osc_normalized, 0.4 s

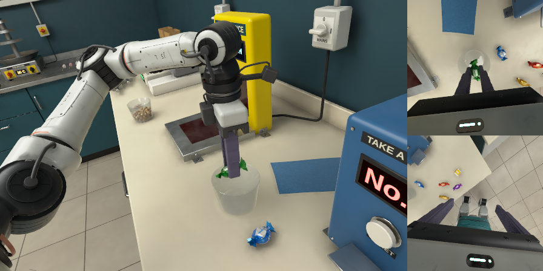R 371 33 322, 0 0 -100, 0 -100 0, 128. L 275 504 110, -1 0 -100, 56 -83 0, 23. Camera 434 116 457, -41 75 -52, 91 39 -15

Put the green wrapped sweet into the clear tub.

[0.000, 0.000, 0.000, 0.000, 0.000, 0.000, -1.00, 0.031, -0.013, 0.001, -0.004, -0.007, 0.015, 0.71]
